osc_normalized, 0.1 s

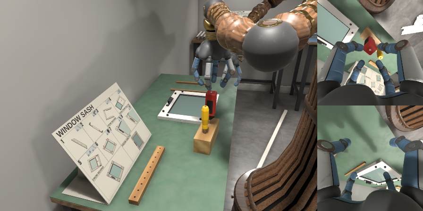R 408 -311 79, 23 20 -95, 6 97 22, 149, tips 0 -84 179, 85 0 179, 0 84 179, -84 0 179. L 464 208 270, -1 0 -100, -99 17 1, 65, tips 0 45 179, 40 0 178, 0 -40 179, -40 0 178. Base. Camera 442 1147 653, 23 -86 -46, -97 -23 -6

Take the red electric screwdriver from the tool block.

[0.000, 0.000, 0.000, 0.000, 0.000, 0.000, -0.53, 0.000, 0.000, 0.000, 0.000, 0.000, 0.000, 0.000, 0.000, 0.000, 0.000, 0.000, 0.000, -0.001, 0.001, -0.033, 0.000, 0.000, 0.000, 0.34, 0.000, 0.000, 0.000, 0.000, 0.000, 0.000, 0.000, 0.000, 0.000, 0.000, 0.000, 0.000, 0.000, 0.000, 0.000]
